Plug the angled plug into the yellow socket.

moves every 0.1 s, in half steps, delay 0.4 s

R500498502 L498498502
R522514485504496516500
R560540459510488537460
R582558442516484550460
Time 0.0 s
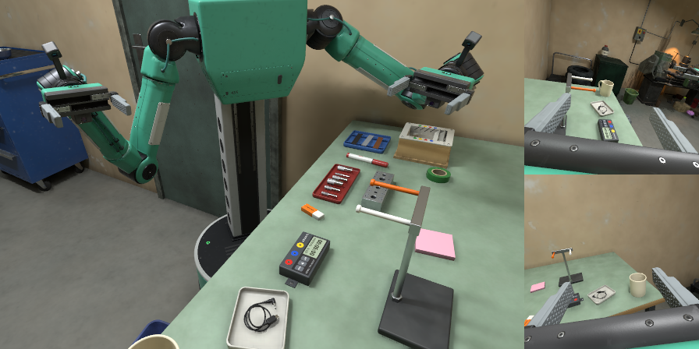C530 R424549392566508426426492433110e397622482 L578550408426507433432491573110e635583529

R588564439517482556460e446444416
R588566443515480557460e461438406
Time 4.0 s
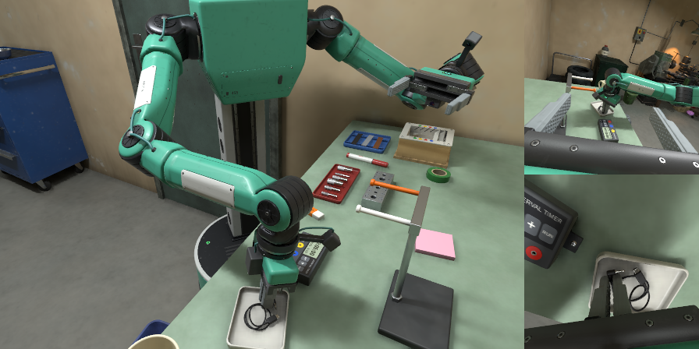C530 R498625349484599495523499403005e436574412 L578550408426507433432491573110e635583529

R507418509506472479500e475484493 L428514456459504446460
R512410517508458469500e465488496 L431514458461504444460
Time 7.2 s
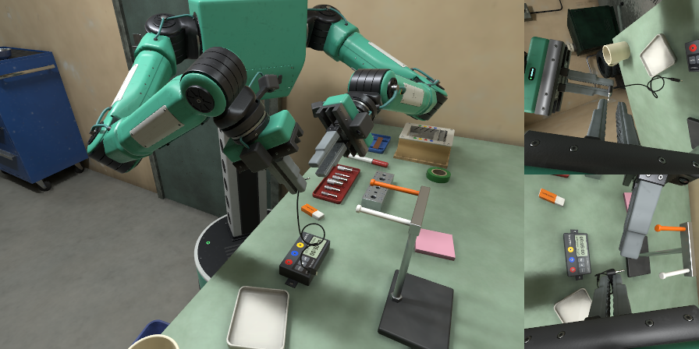C530 R514573363554584506579452462005e421570411 L522566368443542429554584506013e612571474

hold
hold
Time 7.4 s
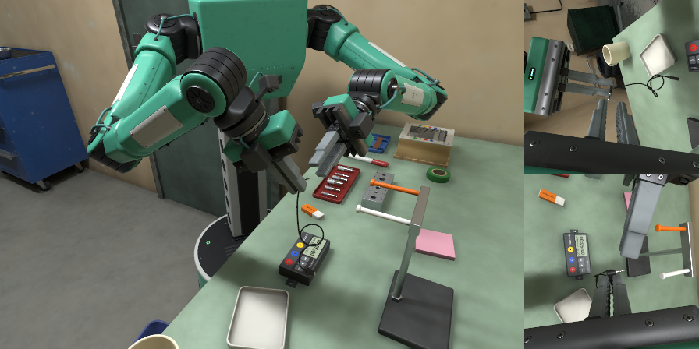C530 R514573363554584506579452462005e421570411 L522566368443542429554584506013e612571474

hold
hold
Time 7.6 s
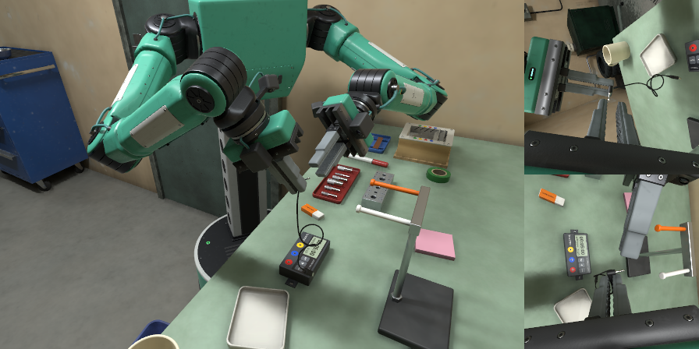C530 R514573363554584506579452462005e421570412 L522566368443542429554584506013e612571474

hold
hold
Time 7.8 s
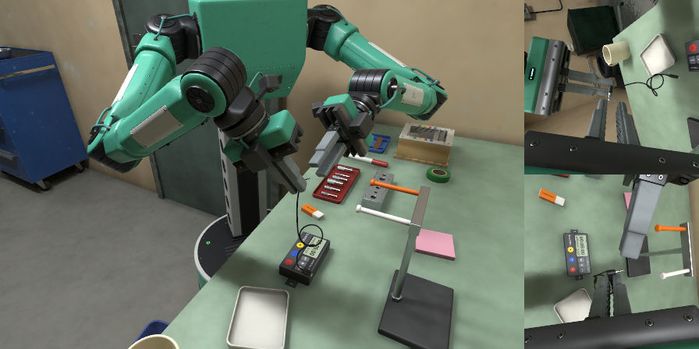C530 R514573363554584506579452462005e421570412 L522566368443542429554584506013e612571474

hold
hold
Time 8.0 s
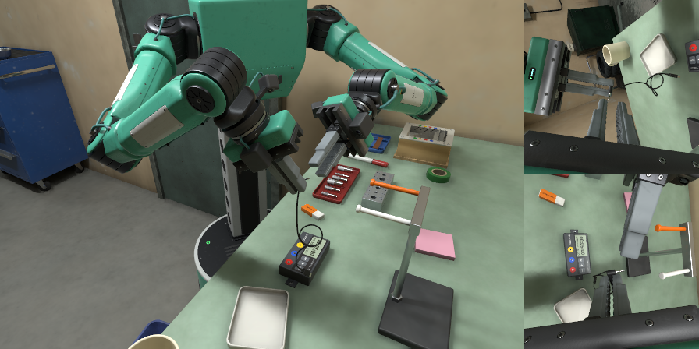C530 R514573363554584506579452462005e421570412 L522566368443542429554584506013e612571474

hold
hold
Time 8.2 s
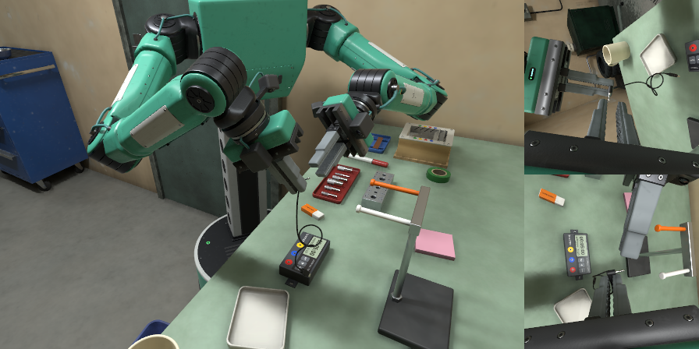C530 R514573363554584506579452462005e421570412 L522566368443542429554584506013e612571474

hold
hold
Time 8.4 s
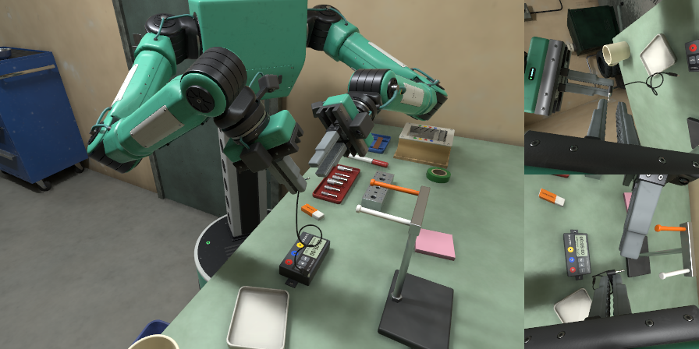C530 R514573363554584506579452462005e421570412 L522566368443542429554584506013e612571474

L498498502
L491500493500498500500
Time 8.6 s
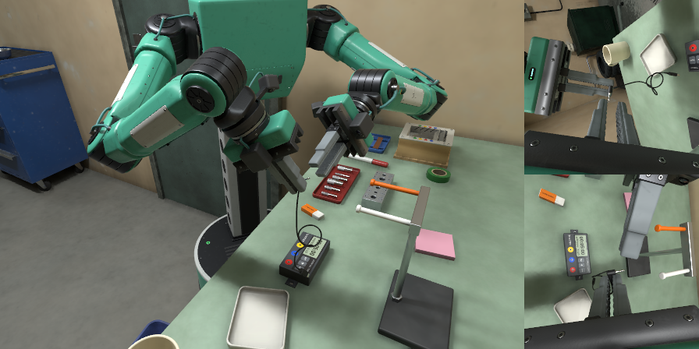C530 R514573363554584506579452462005e421570412 L522566368443542429554584506013e612571474

L484502482500498502500
L482504480500498502500
L486506484
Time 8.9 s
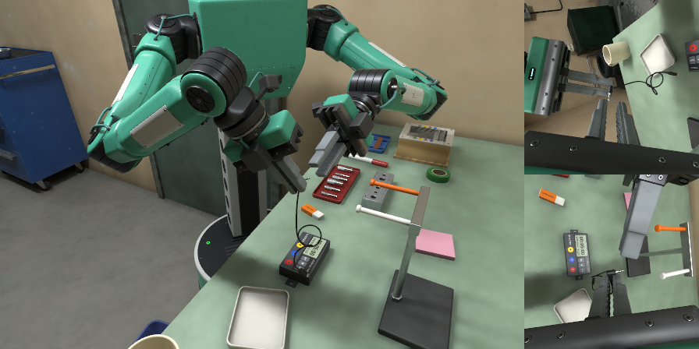C530 R514573363554584506579452462005e421570412 L522566368443542429554584506013e612571474

L491502491
L496500498
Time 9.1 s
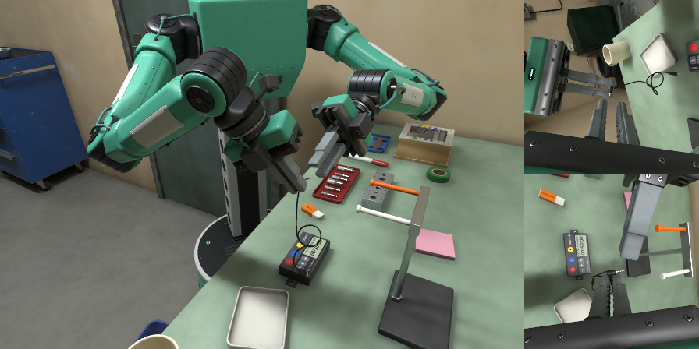C530 R514573363554584506579452462005e421570412 L521566367443542429554584506013e610571473

hold
hold
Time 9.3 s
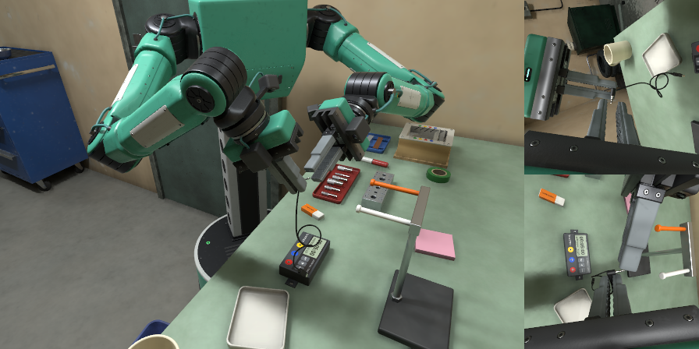C530 R514573363554584506579452462005e421570411 L519567364444542429554584507013e608571471

L500498502500500500486
hold
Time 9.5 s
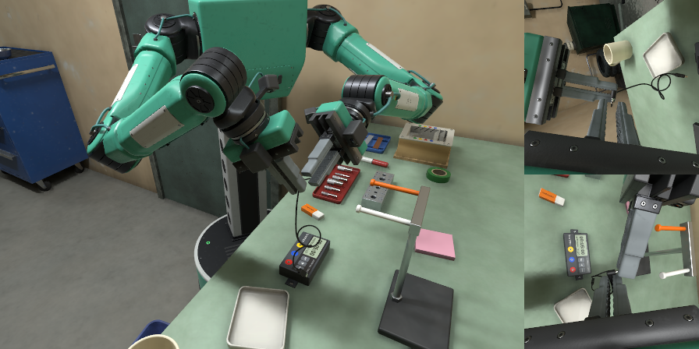C530 R514573363554584506579452462005e421570411 L519567363444542429554584507013e607571471

hold
hold
